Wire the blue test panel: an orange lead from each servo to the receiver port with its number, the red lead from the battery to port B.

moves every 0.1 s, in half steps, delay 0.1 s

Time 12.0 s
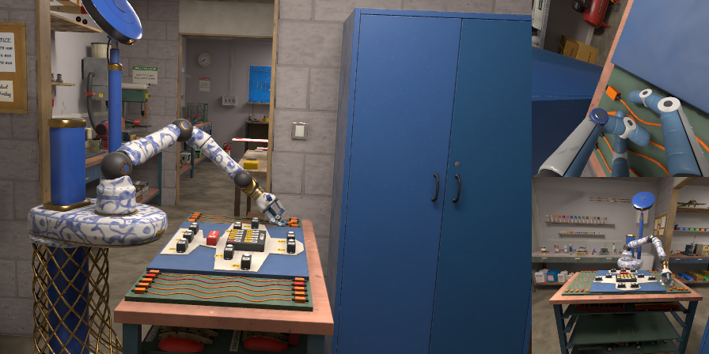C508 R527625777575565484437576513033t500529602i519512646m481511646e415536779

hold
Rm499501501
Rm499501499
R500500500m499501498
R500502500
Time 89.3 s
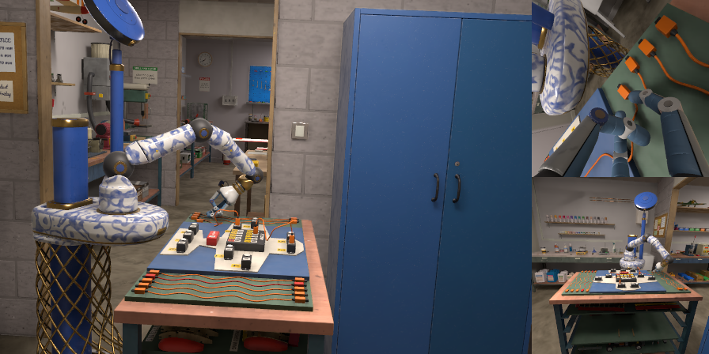C508 R444622784425564486563577511034t500528602i519512646m480512647e437534756

R472522494
R485512497502500499500
R493504498
hold
hold
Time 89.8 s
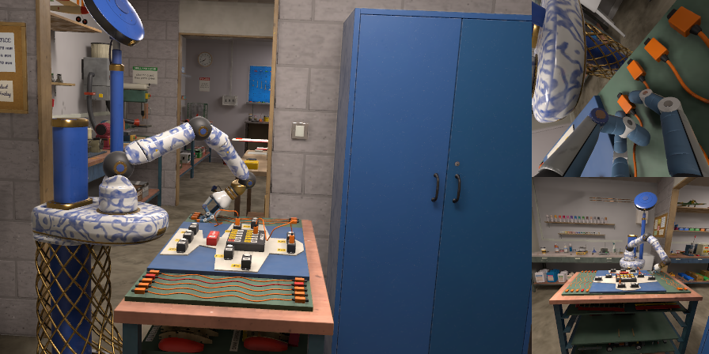C508 R438627783425565486564576512033t500528602i519512646m480512647e436532756

R500500500
hold
R500504500
R500506500
R500506500
R500506500
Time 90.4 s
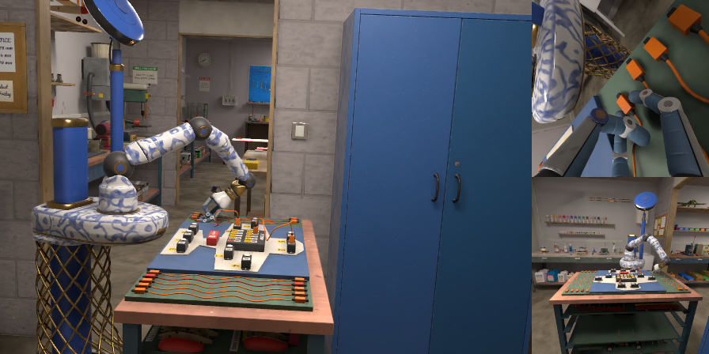C508 R438628783425565486563576512033t500528602i519511646m480511646e437533756

R500500500i501501501
Ri501503501m500504501
Rm500505501
Rm499506502
Ri500503501m499506502
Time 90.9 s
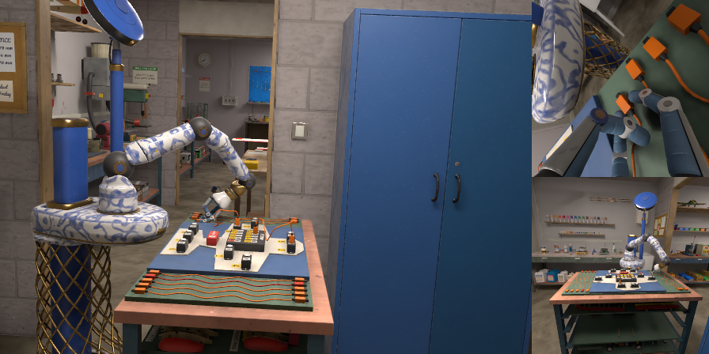C508 R438628783425565486564576512033t500528602i520511647m481511647e437533756

Rm499507502
Ri500503501m498507502
R499504498m498507501
R499506498
Ri501502500m497507500
hold
Rm496507501
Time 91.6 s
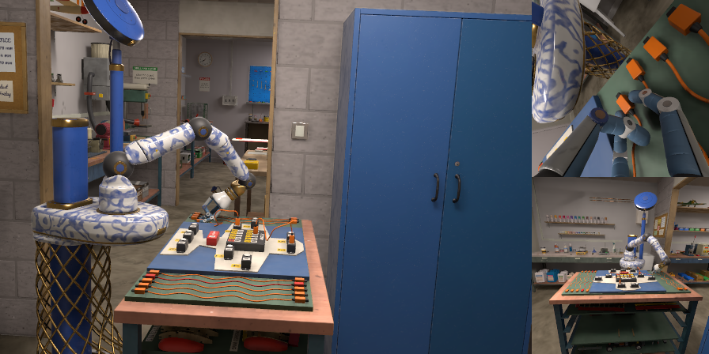C508 R438628783425565486564576512033t500528602i520511646m481511646e437533756

hold
Ri497499500m503498501
Ri493497501m507497501
hold
Ri496498501m504499501
Ri499501501m500501501
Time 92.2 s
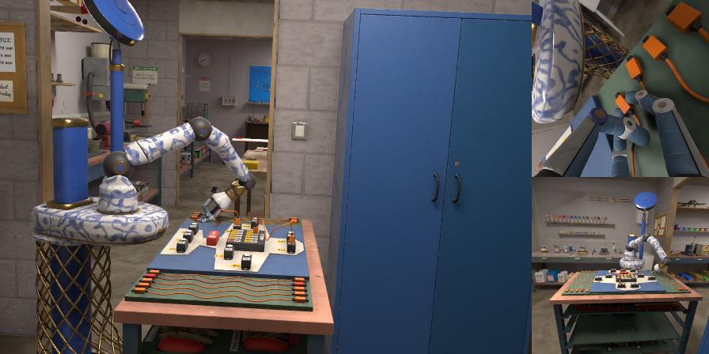C508 R438628783425565486564576512026t500528602i515508647m485508647e437533756

Ri499502501m501502501
Ri499502502m501502502
Rm501501502
Ri500502501m500501502
Ri501503501m500502502
Ri502504501
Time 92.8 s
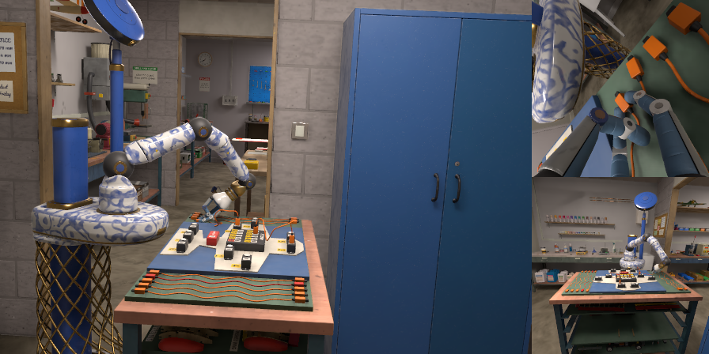C508 R438628783425565486564576512025t500528602i515507649m485507649e437533756

Ri503503502m499503502
Rm498503503
Ri504503502m497503503
Rm496503503
hold
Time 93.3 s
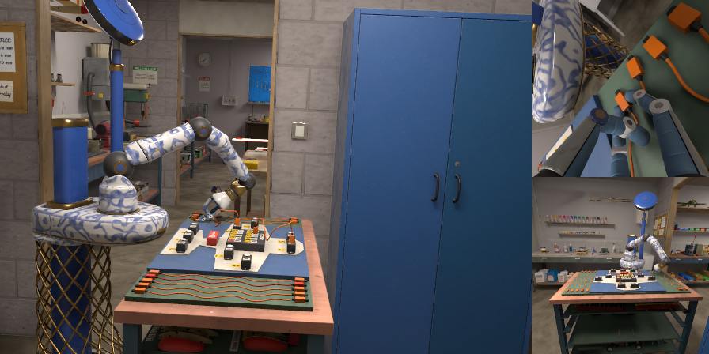C508 R438628783425565486563576512026t500528602i517507650m485506651e437533756

Ri500503498m497505500
Ri485494493m511497495
hold
R500502500i487494495m510498496
Ri490497496m511499496
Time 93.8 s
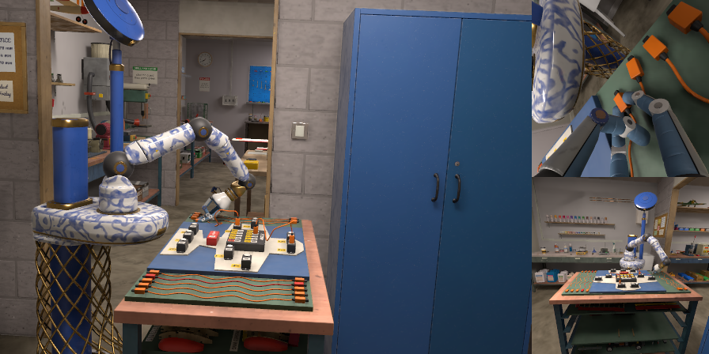C508 R438628783425565486563576512022t500528602i513504647m485504650e437533756

Ri491499496
Ri491500497
hold
hold
hold
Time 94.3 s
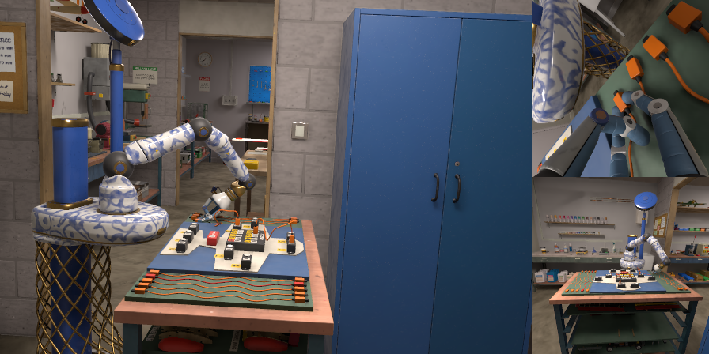C508 R438629783425565486563576512023t500528602i513504648m485504650e437533756

Ri497502499m505502498
Ri485495492m513497494
hold
hold
Ri487497494m513498495
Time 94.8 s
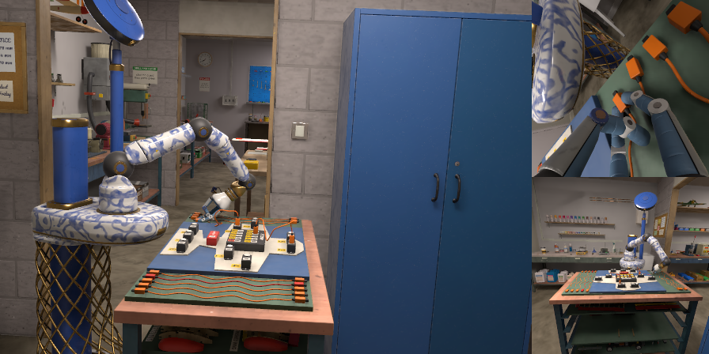C508 R438629783425565486564576512022t500528602i512503647m485503649e437533756

hold
Ri488499495
hold
hold
R500496500
R500490500
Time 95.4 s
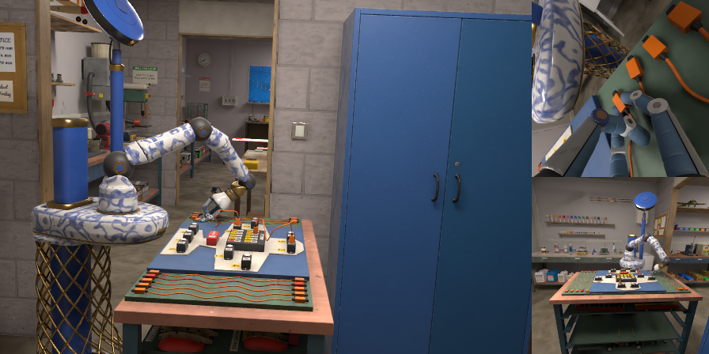C508 R438628783425565486564576512022t500528602i512502647m485503649e437533756

R499476498502500499500
R501462494503498497500
R504444486509496495500
R509428480517494492500
R515412467526492487500
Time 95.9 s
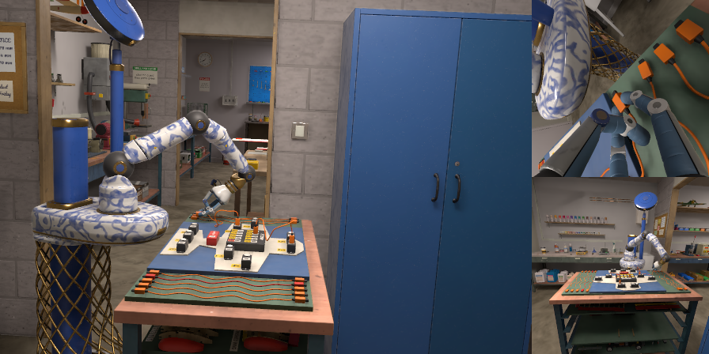C508 R439617780428569489566572519022t500528602i512502647m485503649e432522752

R518402455533488484500
R522400441539484479500
R527404429542482476500
R534416418543480473500
R538430410543478470500
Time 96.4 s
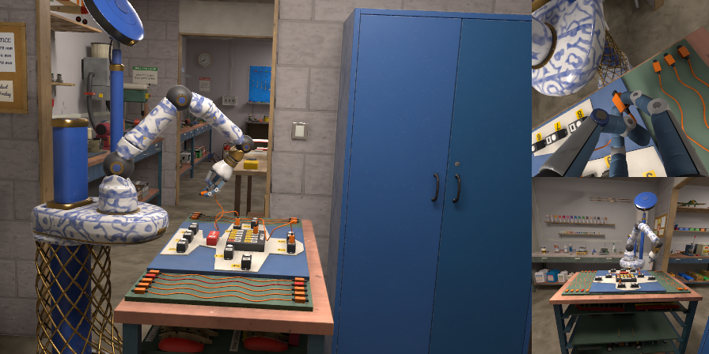C508 R445594767443582505573549547022t500528602i512502647m485503649e420503736

R540448403542478469500
R544466395540476467500
R546486388538476467500
R546502385535476464500
R546516385535476461500
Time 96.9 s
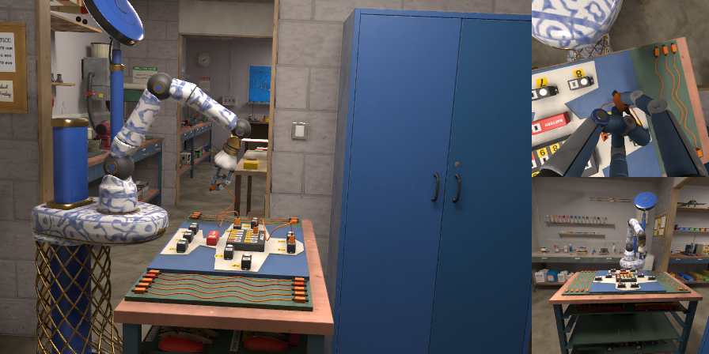C508 R457585740466590527569505573022t500528602i512502647m485503649e406493720

R548526387534474460500
R549532386530476458500
R548536387529476456500
R546538388528476455500
R546542391526478453500
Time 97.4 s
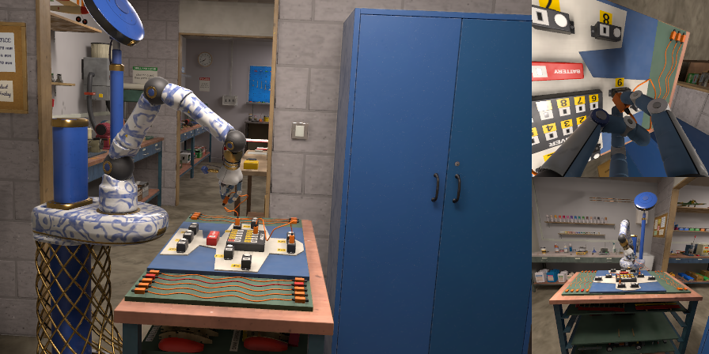C508 R469592710490587548544460581022t500528602i512502647m485503649e407497702

R542544396523482456500
R538544407520484461500
R532544428515486467500
R524546444511490473500
R516540466508494481500
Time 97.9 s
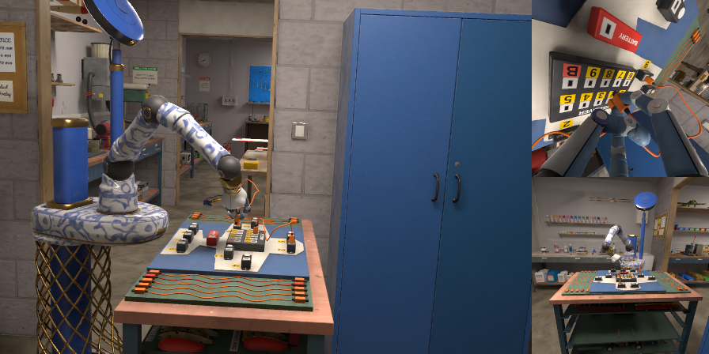C508 R480605685511576564511435575022t500528602i512502647m485503649e411516676

R509534482504498489500e509526482
R503526495
R502518499
R500508500
hold
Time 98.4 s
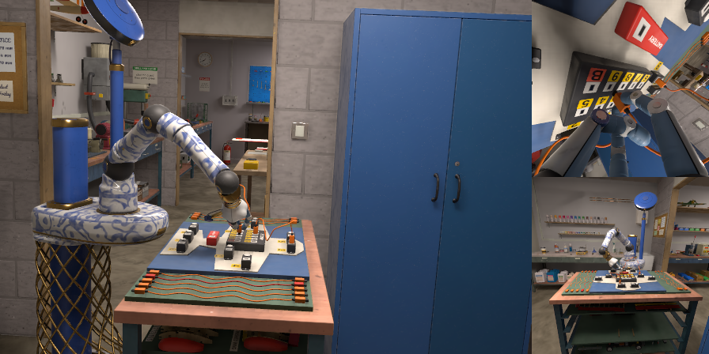C508 R481611683514574566507433574022t500528602i512502647m485503649e413520673

R498500501
hold
hold
hold
hold
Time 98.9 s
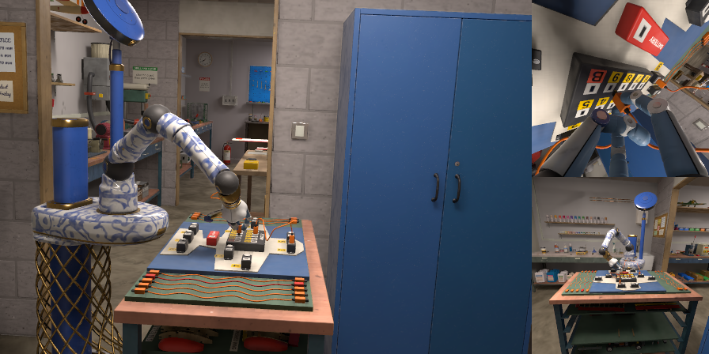C508 R481611683514574566507433574022t500528602i512502647m485503649e413520673

hold
hold
hold
hold
hold
R499502498497500497500
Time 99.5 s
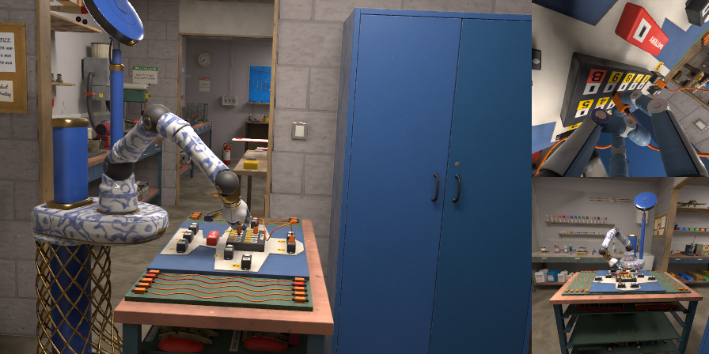C508 R481611683514574566507433574022t500528602i512502647m485503649e413520673

R497504500495502497500
R497504500495502497500
R497506500496502498500
R499508498496502498500
R499510498
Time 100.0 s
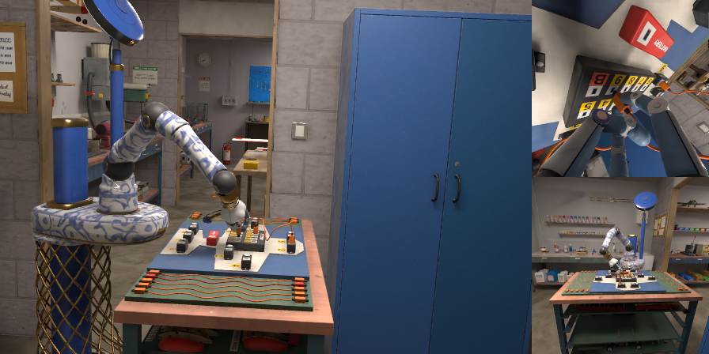C508 R481613682517576562507436576022t500528602i512502647m485503649e411518674

R500512500
R500514500
R500516500
R500518500
R500520500
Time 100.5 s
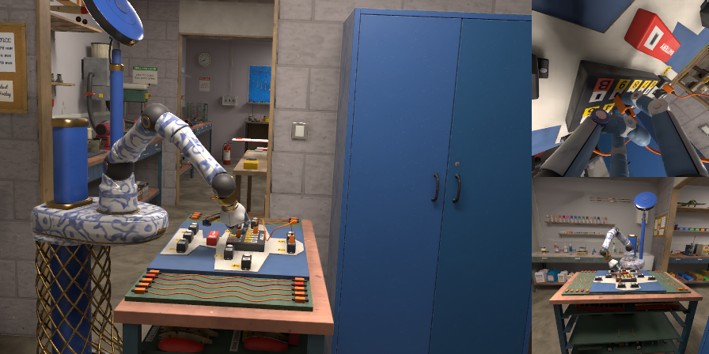C508 R481616682517576562506436577022t500528602i512503647m484504650e412520673

R500518500
hold
hold
R501502502
R501498502
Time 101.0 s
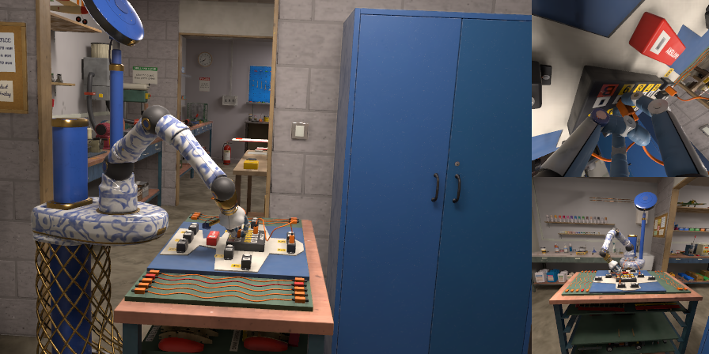C508 R481617682517576562506436577022t500528602i511504647m484505650e412521672

R501498502
hold
hold
R500500500i505503499m496502500
Ri506504499m493504500
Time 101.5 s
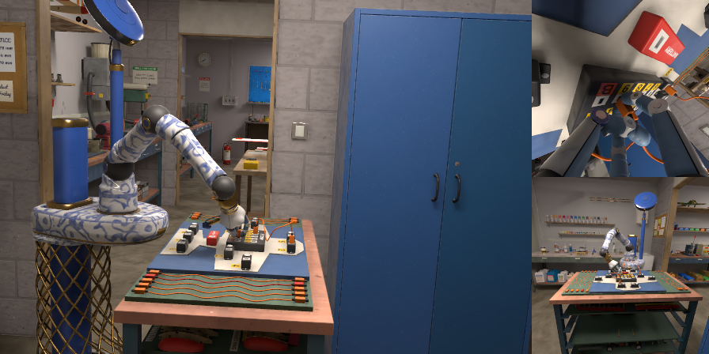C508 R481617682517576562507436577023t500528602i512503646m484504650e412521672

Ri506504499m493504500
Ri506504499m494504500
Ri506505501m499503499
Ri503504501m502502498
Rm503502498
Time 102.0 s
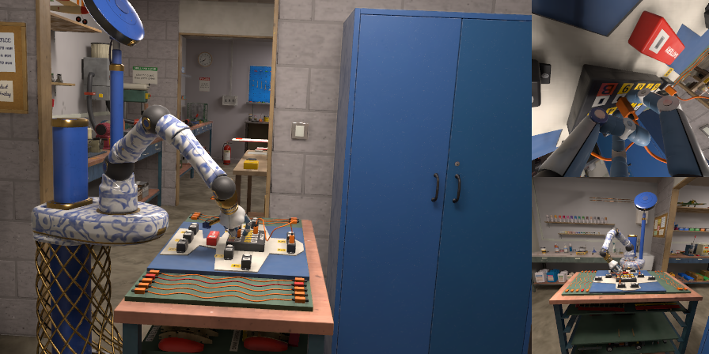C508 R481617682517576562507436577034t500528602i521510646m478509649e412521672

Ri499502501
Rm501501499
Rm500501499
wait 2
R500490500
R501480502
R502476506
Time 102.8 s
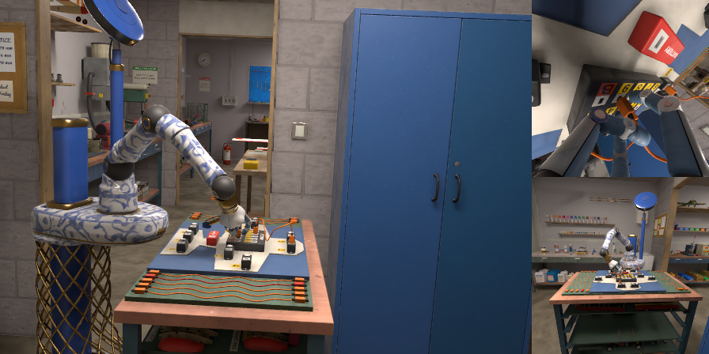C508 R481616682517577562507436577034t500528602i520512647m480511647e412520673

R505478509
R508480509
R508484509
R505492506
hold
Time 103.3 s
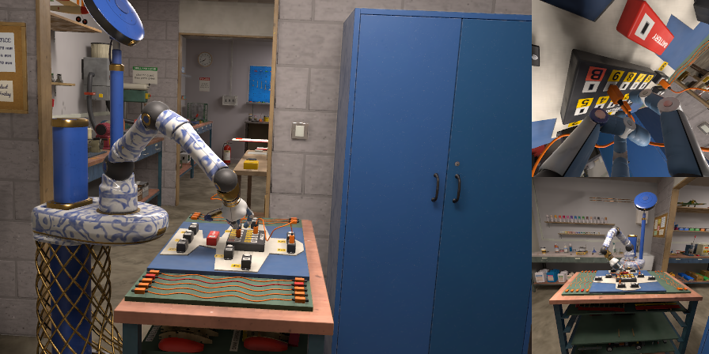C508 R482611684517577562507436577034t500528602i520512647m480511647e411517675

R500500500
hold
Ri493496500m507496501
Ri486492493m514492493
Ri486492493m514492493
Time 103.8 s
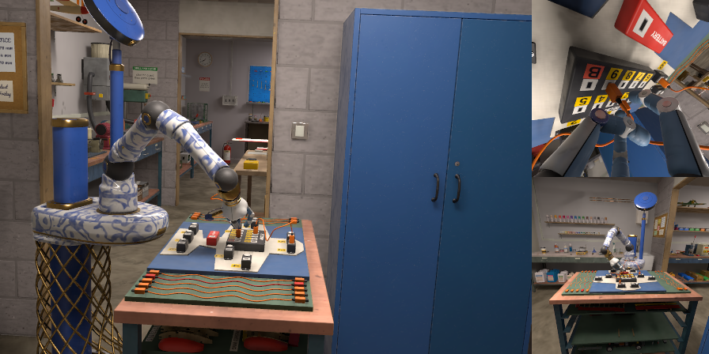C508 R482611684517576562507436577026t500528602i515509646m485508646e411517675

Ri487492492m514492492
Ri487493491m513493491
Ri488493491m512493491
Ri487494491m513494490
Rt500500499i487496492m513496491
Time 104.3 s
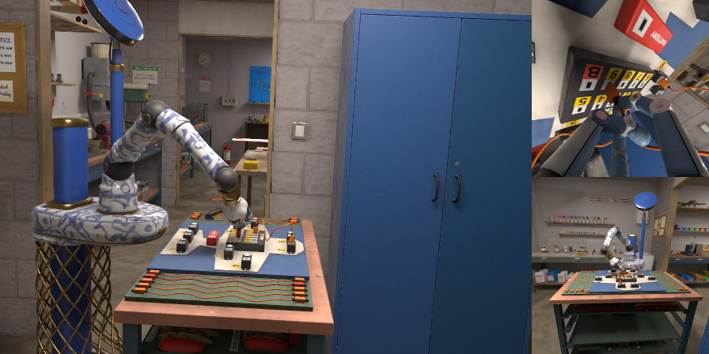C508 R482611684517576562507436577012t500528602i507501640m494500639e411517675

Rt500499497
Rm514498491
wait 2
R498502504
R498506510
R496510508
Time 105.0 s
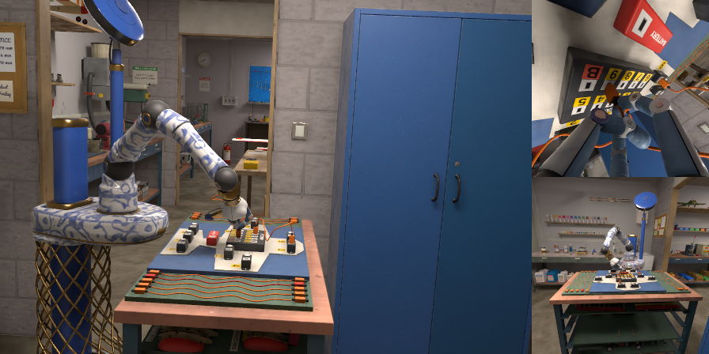C508 R482611685517576562507436577011t500527599i507500639m494500638e411517675

R498514504t500501502
hold
Rt500500499
Ri489496494
hold
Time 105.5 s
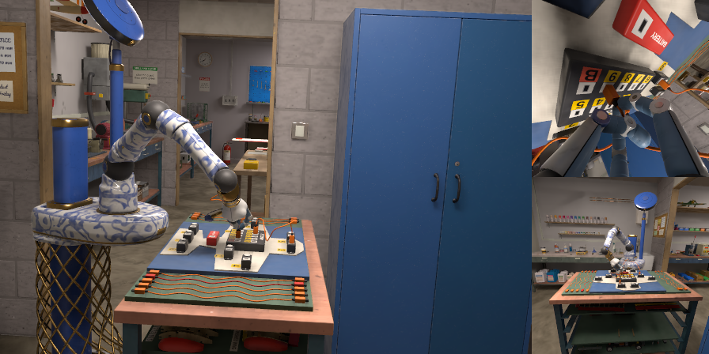C508 R482612686517577562506436577011t500528600i506501639m494500638e411517675

Ri507504504m494504504
Ri506504500m494504500
Rt500500501i506503499
Rt500500502i507503499m493503499
Rt500501502i510505502m490505502
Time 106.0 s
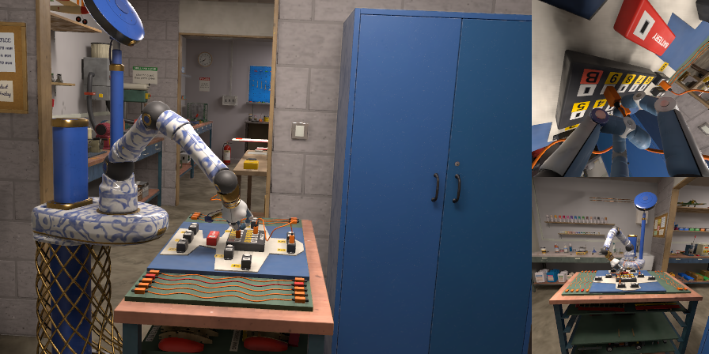C508 R482613686517577562507436577019t500528600i512504639m489504638e412518675

Rt500501502i509507505m490506505
Ri503504504m496504504
R500500500t500500498i500502503m500502503
Rt500499498i499501503m501501503
Ri500501503m500501503
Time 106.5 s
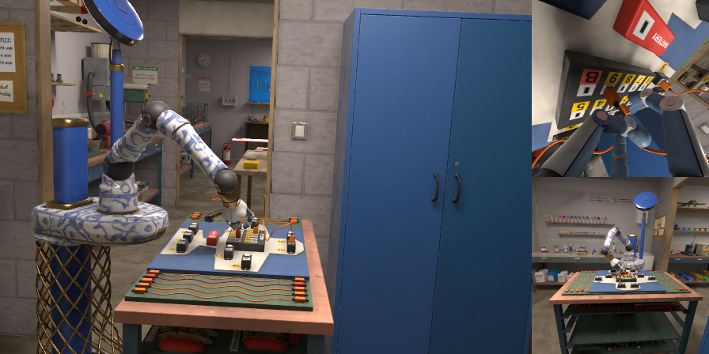C508 R482613686517576562507436577031t500528600i519510644m481510643e412518675

Rm499502503
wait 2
R499494496t500500501
R498484491t500501502
R495466481496500501500t500501502
R490450469490500503500t500501502
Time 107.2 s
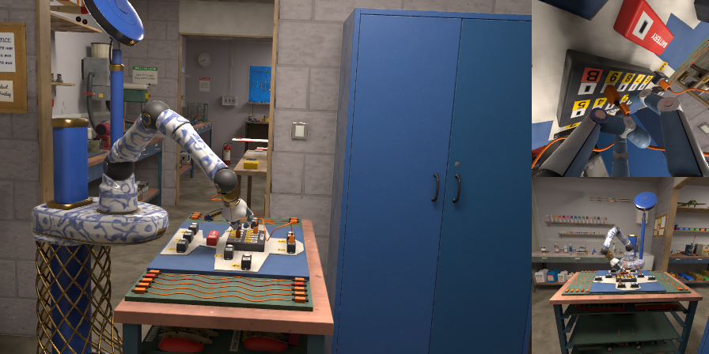C508 R482611685517577562507436577033t500528601i520511647m480512647e411517675

R486430454475500507500
R486418444460500511500
R487414446447498514500
R488418453443498515500
R492438468454500514500
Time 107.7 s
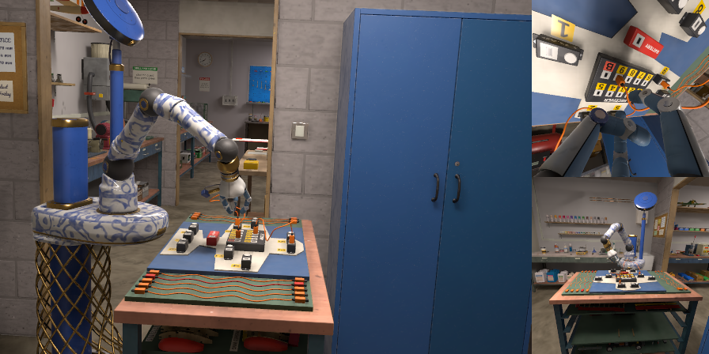C508 R478593672511591539511460591034t500529603i520511647m480512647e407505686

R495458481469500510500
R498480491484500505500
hold
hold
hold
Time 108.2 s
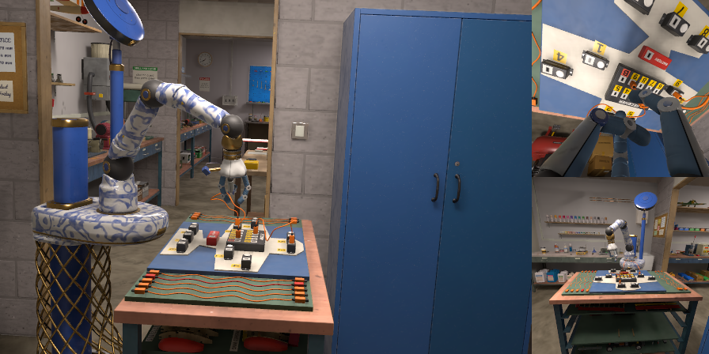C508 R477584667504599516513484598034t500529602i520511647m480512647e406500694

R498500510500502503500
R495500522499506506500
R490502542500514510500
R485502558501520514500
R479502579501528520500
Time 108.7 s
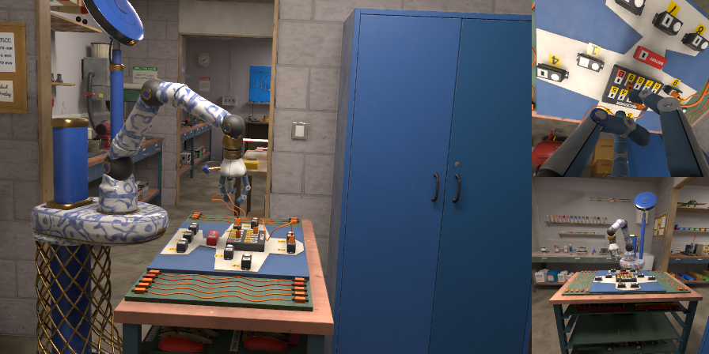C508 R476584671501599516519484597034t500529603i520511647m480512647e406499697

R473502597500536526500
R468504610498540530500
R468504616496540534500
R469504620495542535500
R469504620494542533500
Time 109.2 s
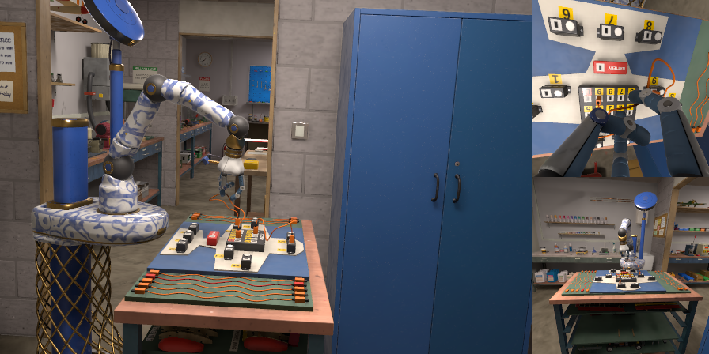C508 R468585697484597517551494586033t500529603i520511647m480512647e406495708

R466508620491542533500
R467514619488542533500
R469520618488540533500
R468526616486540534500
R468534613484540534500
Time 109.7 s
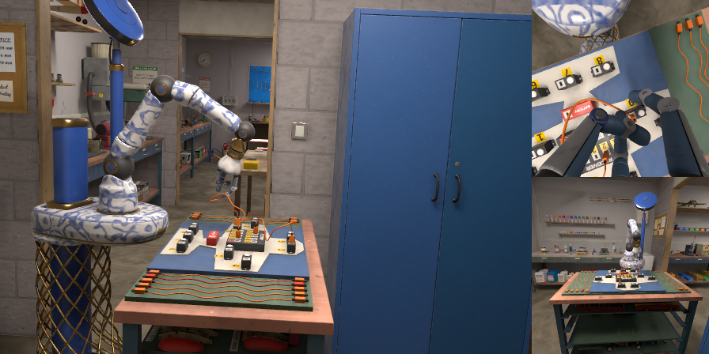C508 R459589732461590518579523557034t500529602i520511647m480512647e411497721

R470540612482538532500
R471544611480538532500
R470546612478536533500
R470548612478536533500
R470546609477534532500
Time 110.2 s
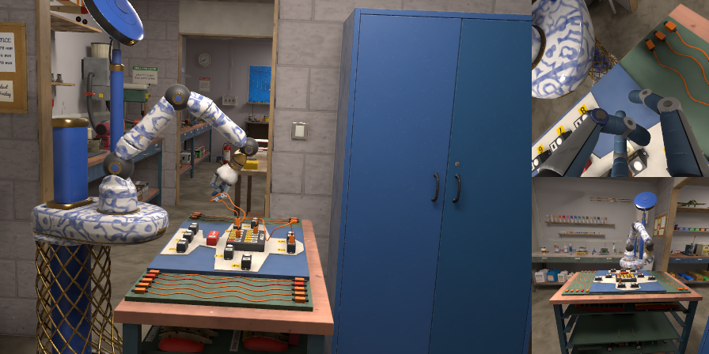C508 R451599759443580519582552525034t500529602i520511647m480512647e421504730

R471548604475532530500
R471550595477528526500
R476550579481522521500e527550555
R478548562485518517500
R483542542489512512500
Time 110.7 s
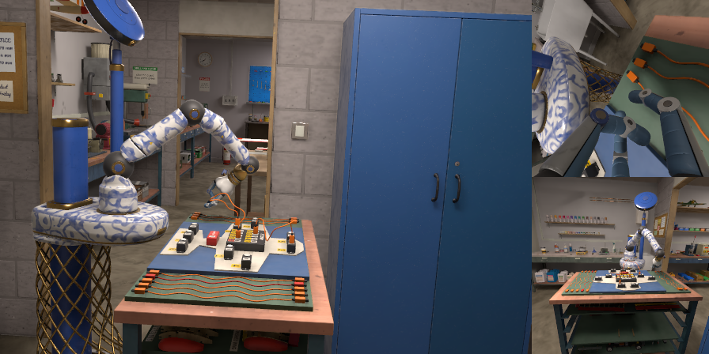C508 R442613787428567520566574489034t500529603i520511647m480512647e432520748

R487534526495508507500
R493526511498504501500
R495518504
hold
hold
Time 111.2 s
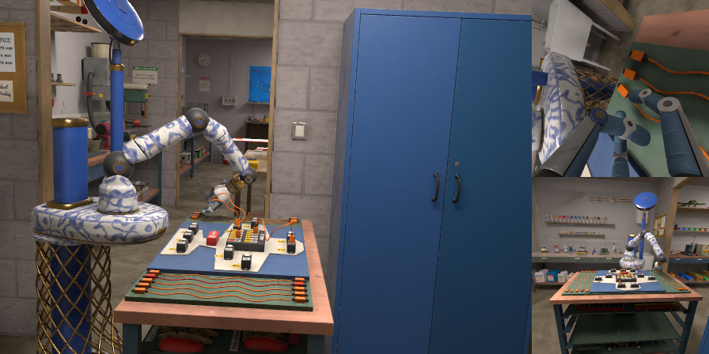C508 R440620792426564521562577483034t500529603i520511647m480512647e434524750

hold
R488508502
R475518504
R467526506499498498500
R465528508
